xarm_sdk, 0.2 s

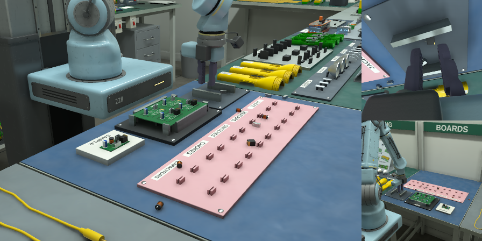R 400 52 44, 0 0 -100, -99 11 0, 20. Base. Camera 839 -766 319, -50 78 -38, 84 54 0
arm.set_servo_cartesian([399.5, 52.1, 43.9, 179.9, 0.1, -96.1])
arm.set_gripper_position(233)
base.move(0.0, 0.0, 0.0)

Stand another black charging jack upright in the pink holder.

arm.set_servo_cartesian([398.4, 54.4, 27.6, 179.9, 0.1, -98.5])
